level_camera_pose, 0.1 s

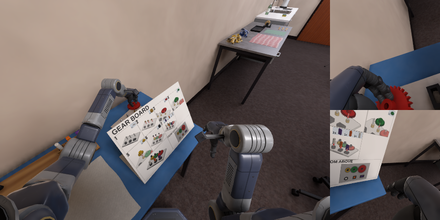R 183 467 272, 0 100 0, 0 0 100, 96, tips 15 -12 123, 21 106 124, 4 106 125, -13 107 122, -28 104 102. L -199 543 586, 0 100 0, -26 0 -97, 16, tips 16 -29 124, 24 -59 125, 7 -62 126, -10 -43 56, -22 -41 51. Base. Head 0 46. Camera 1477, 0 72 70, 100 0 0
R546617318500600500500500600096t500500500i500500500m500500500r500500500l500500500 L450636396500600500474500403016t500500500i500500500m500500500r500500500l500500500 B500500500 E500500

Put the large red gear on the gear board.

L450636396500600500474500403001t501480494i498509497m499510496
